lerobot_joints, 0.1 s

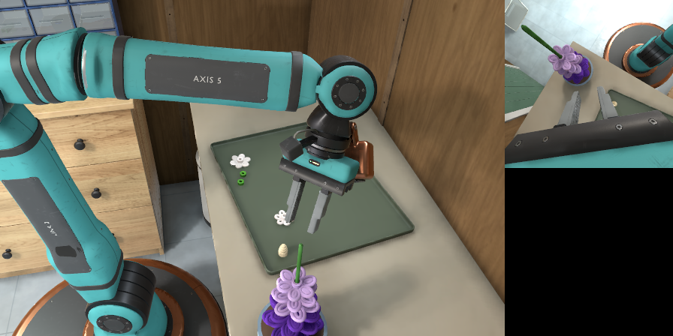R joints 24 -15 110 -22 98 -58, 388 -236 222, -35 -24 -90, -55 83 -1, 32. Camera 129 -660 785, 28 68 -67, 93 -38 -1
{"j1.pos": 24.2, "j2.pos": -14.8, "j3.pos": 109.6, "j4.pos": -21.6, "j5.pos": 98.1, "j6.pos": -58.1, "grip.pos": 29}

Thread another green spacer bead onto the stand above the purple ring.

{"j1.pos": 16.6, "j2.pos": -16.2, "j3.pos": 113.6, "j4.pos": -19.2, "j5.pos": 98.4, "j6.pos": -50.0, "grip.pos": 29}
